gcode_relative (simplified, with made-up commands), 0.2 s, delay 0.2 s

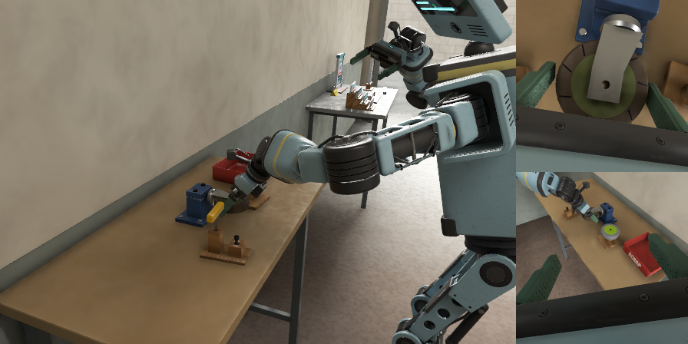R 384 -55 416, 37 83 -41, 92 -27 28, 110. L 543 445 73, 56 12 -82, 22 -98 1, 110. Base. Camera -107 1252 593, 53 -76 -38, -81 -58 3

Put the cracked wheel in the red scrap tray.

T2 G91 G1 X0.0 Y0.0 Z0.0 A0.0 B0.0 C0.0 S90.0
